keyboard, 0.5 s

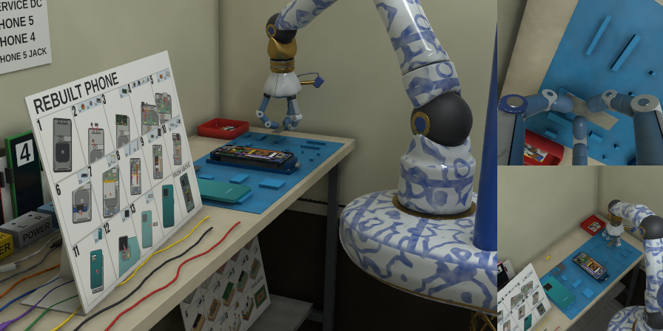R 88 439 1660, 4 100 8, -43 8 -90, 20, tips 0 -18 132, 15 8 132, -16 9 132. Base. Camera 477, 0 31 95, 100 0 0

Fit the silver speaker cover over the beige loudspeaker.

> a5 r18 s101 x2
